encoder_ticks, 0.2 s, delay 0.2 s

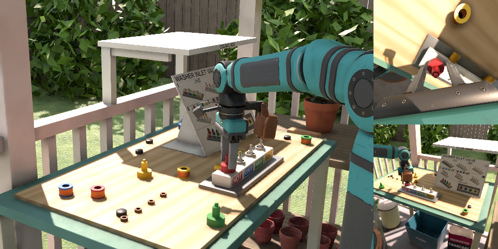R joints 11 -7 110 0 77 96, 571 -94 84, 0 0 -100, 96 -28 0, 52. Base. Camera -384 609 517, 83 -49 -27, -51 -86 2
2168,1967,3297,2049,2926,3139,52,0,0,2048

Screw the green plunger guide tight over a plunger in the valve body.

2142,1928,3247,2049,3015,2981,59,0,0,2048
